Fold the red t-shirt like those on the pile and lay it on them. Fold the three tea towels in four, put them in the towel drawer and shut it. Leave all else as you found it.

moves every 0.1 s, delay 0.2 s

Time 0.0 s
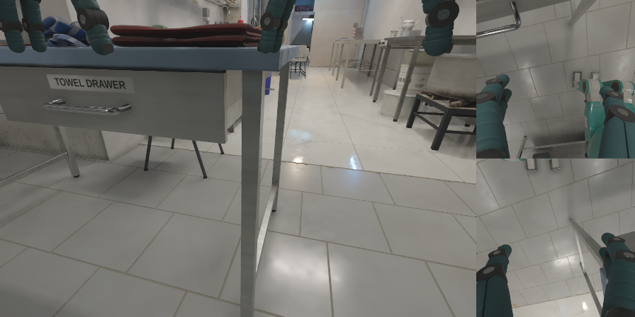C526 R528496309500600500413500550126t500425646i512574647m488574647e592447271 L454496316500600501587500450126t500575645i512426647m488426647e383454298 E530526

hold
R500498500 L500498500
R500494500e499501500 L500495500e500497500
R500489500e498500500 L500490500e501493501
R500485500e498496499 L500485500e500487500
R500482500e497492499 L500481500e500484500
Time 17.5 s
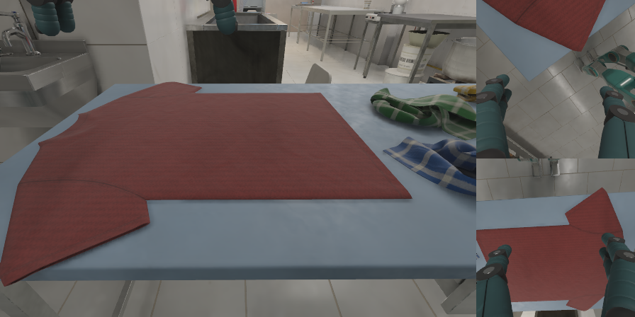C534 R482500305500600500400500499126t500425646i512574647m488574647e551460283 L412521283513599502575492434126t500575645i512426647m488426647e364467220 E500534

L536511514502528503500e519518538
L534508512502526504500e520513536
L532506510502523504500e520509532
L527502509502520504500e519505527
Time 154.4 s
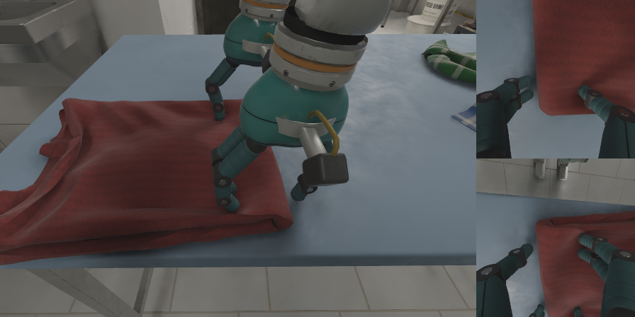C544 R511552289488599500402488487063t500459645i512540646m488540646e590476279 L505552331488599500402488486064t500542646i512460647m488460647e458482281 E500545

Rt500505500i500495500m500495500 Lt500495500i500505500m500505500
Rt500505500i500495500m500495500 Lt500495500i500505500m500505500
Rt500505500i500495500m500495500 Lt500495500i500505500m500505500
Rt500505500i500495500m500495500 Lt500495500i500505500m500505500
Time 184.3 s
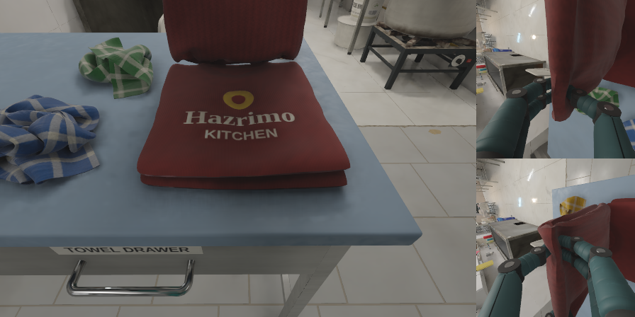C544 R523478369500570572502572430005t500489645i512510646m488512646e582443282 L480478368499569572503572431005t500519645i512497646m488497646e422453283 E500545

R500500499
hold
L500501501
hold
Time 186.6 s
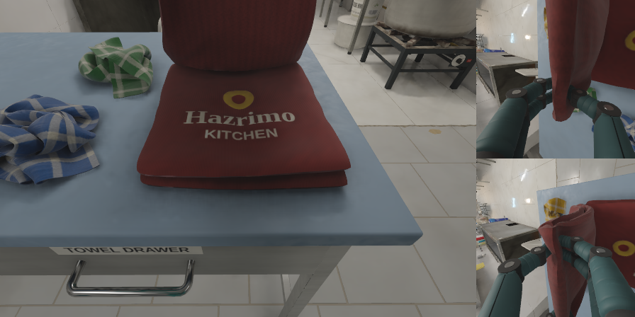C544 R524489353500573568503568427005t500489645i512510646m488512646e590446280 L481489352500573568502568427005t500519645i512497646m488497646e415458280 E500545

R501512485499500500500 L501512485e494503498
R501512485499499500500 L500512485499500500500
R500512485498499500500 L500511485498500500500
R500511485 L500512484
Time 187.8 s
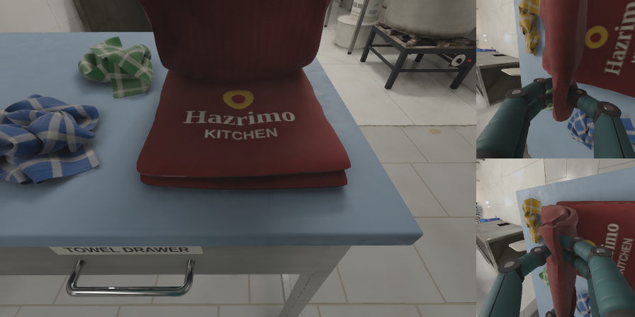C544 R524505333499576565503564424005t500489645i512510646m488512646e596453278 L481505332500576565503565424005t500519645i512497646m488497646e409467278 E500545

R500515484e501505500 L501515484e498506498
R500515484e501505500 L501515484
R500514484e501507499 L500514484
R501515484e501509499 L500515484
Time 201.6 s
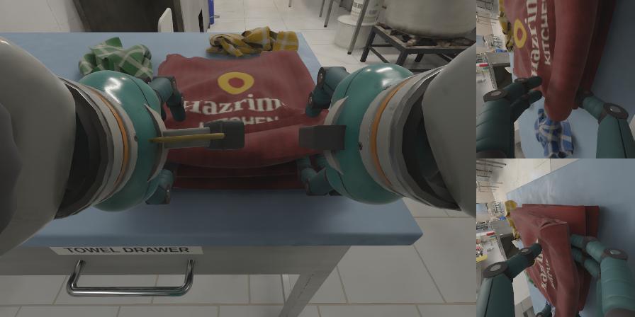C544 R525539299500562578503578438039t500471646i512528647m488528647e593482276 L482539298500562578503578438039t500529646i512472647m488472647e411495270 E500545

R501499494t500497500i500503500m500503500 L499499494i500497500m500497500
R501499493t500497500i500504500m500504500 L499499493t500504500i500496500m500496500
R502499494i500503500 L499499494t500503500i500497500m500497500
R501500496 L499500496
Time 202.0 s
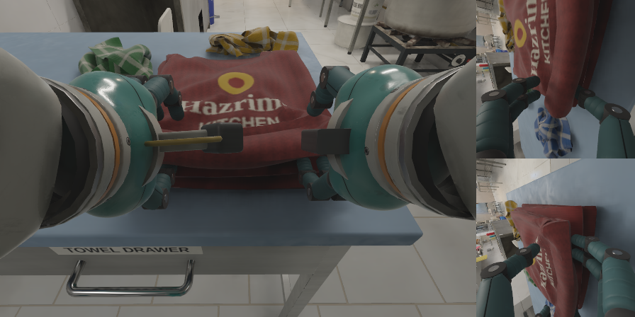C544 R525538298500562578503578438045t500468646i512531647m488531647e593482276 L482538296500562578503578438045t500532646i512469647m488469647e410495270 E500545

hold
hold
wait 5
B492500500
B477500500
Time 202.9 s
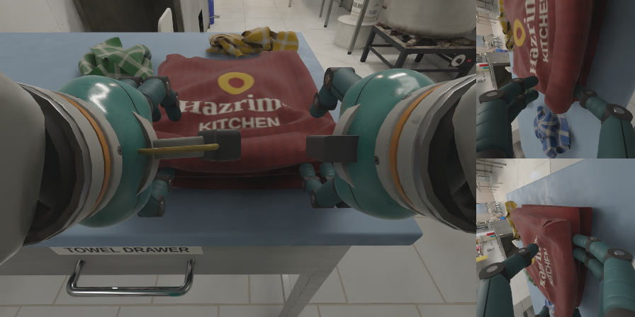C544 R526538296500562578503578438049t500466646i512533647m488533647e593483276 L482538295500562578503578438050t500534646i512467647m488467647e410496269 E500545

B462500499
R500497494 B456500499
B460500499
B473500500
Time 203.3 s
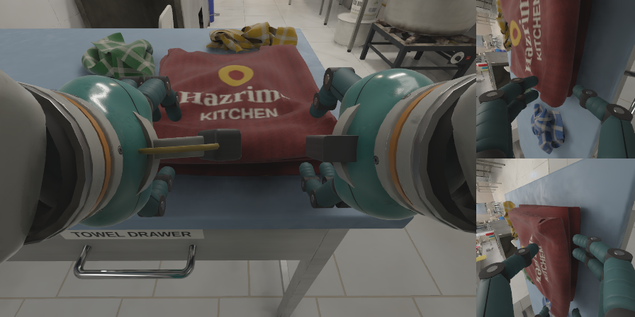C545 R526538296500562578503578438049t500466646i512533647m488533647e593482275 L482538295500562578503578438050t500534646i512467647m488467647e410496269 E500545

hold
hold
hold
hold
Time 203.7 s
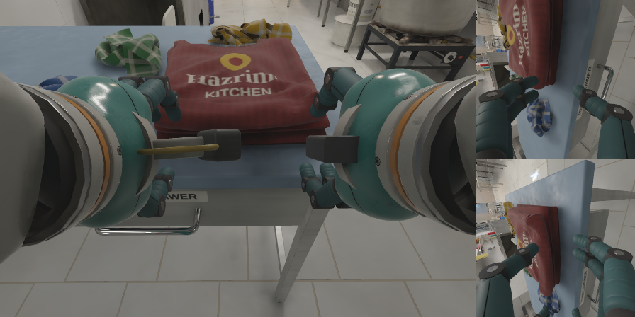C544 R526538296500562579503579438049t500466646i512533647m488533647e593483277 L482538295500562579503579438050t500534646i512467647m488467647e410496270 E500545

hold
hold
hold
R507495502497505503500t500499500i500501500m500501500 L493495502497500500500t500501500i500499500m500499500
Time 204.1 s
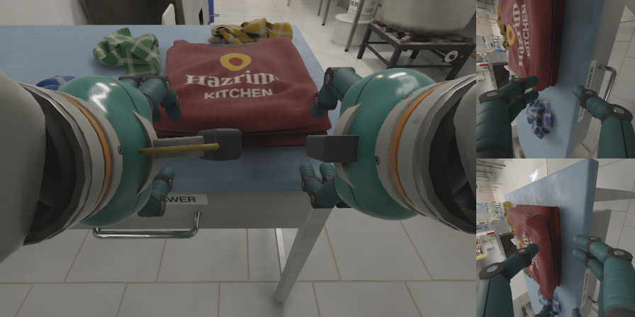C544 R526538296500562579503579438049t500466646i512533647m488533647e593483276 L482538295500562579503578438050t500534646i512467647m488467647e411496270 E500545

R513489503495510507500t500498500i500502500m500502500 L486489502494500500500t500502500i500498500m500498500
R515487502494512508500 L483487503493500500500
R516489503494512508500t500497500i500502500m500502500 L484488503493500500500t500502500i500498500m500498500
R516488503494512508500t500498500 L484488504493500500500
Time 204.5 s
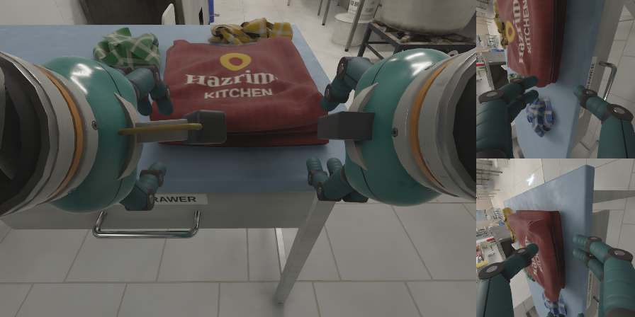C544 R529536297502565576494576435051t500466646i512533647m488534647e596481275 L479536296500565576503576435051t500535646i512467647m488467647e407493269 E500545

R516488503493512508500t500498500i500502500m500502500 L484488503493501501500t500502500i500498500m500498500e481477496
R516488503493512508500 L483488503493500501500e481476495
R516489503494511508500t500498500i500502500m500502500 L483489503492500500500t500502500i500498500m500498500e481478493
R515489503494511508500i500502500 L483489504492500500500i500498500m500498500e481479492
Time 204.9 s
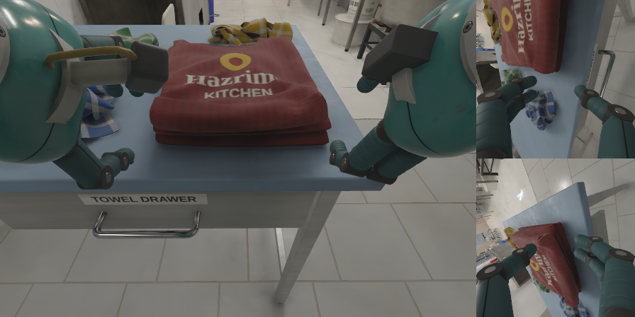C544 R536531298507573568473567431055t500463645i512535647m488535647e604477272 L472531297500573568502568427055t500537646i512465647m488465647e398484267 E500545

R516489504494512508500t500498500i500502500m500502500 L483489504493500500500t500502500i500498500m500498500e483479492
R516488504494512508500 L484488503493500500500i500498500e484478490
R516489503493512507500t500498500i500502500m500502500 L484488503493500501500t500502500i500498500m500498500
R516487503494512507500 L483488504493500501500
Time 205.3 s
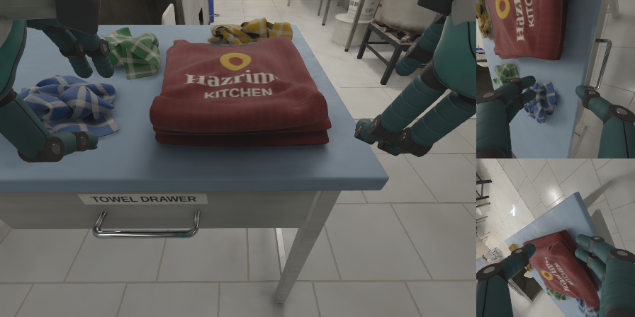C544 R543525299509580560452556432058t500462645i512537647m488537647e612472267 L464526298500580560502560420058t500538646i512463647m488463647e390474264 E500545

R516489503494511508500t500498500i500502500m500502500 L483490503493500500500t500502500i500498500m500498500
R516489504494511508500i500502500m500502500 L484488504493500500500m500498500
R516489503493512508500t500498500i500502500m500502500 L484488504493500500500t500502500i500498500m500498500
R516489503493512508500i500502500m500502500 L483489503493500500500i500498500m500498500
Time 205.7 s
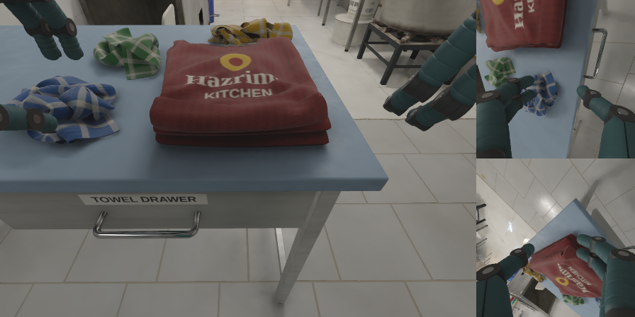C544 R550521300508586550435543438062t500460645i512539647m488539647e619467262 L457521299500586551501551414062t500540646i512461647m488461647e383466259 E500545

R516489503494512508500t500498500i500502500m500502500 L483488503493500500500t500502500i500498500m500498500
R516489503494512507500 L484488503493501500500i500498500
R517488504494512508500t500498500i500502500m500502500 L484488504492501500500t500502500i500498500m500498500
R517488504494511508500 L483489504492500501500
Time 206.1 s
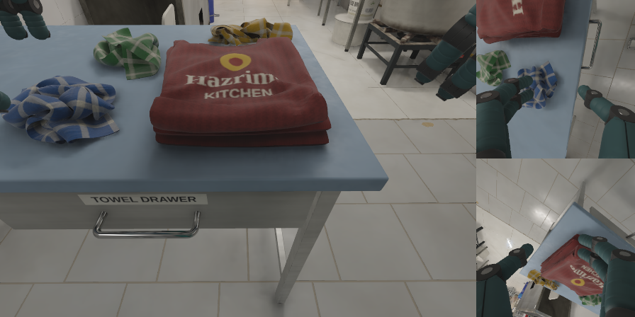C544 R556516301505591540419528448066t500458645i512541647m488541647e625462256 L450516300500591541501541409066t500542646i512459647m488459647e379459253 E500545

R515490503494510507500 L485489503494500501500
R509494501496507504500 L491493501496500500500
L497498500
R500500500
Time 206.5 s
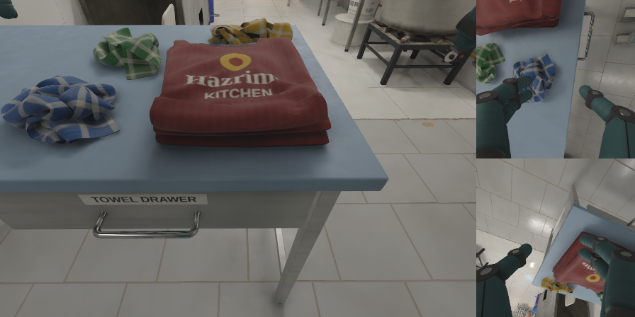C544 R563511302500595531409513460069t500456645i512542647m488542647e629458249 L443511301500595531500531405069t500544646i512458647m488458647e376454249 E500545

hold
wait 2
R500501500 L500501501
hold
R500501500
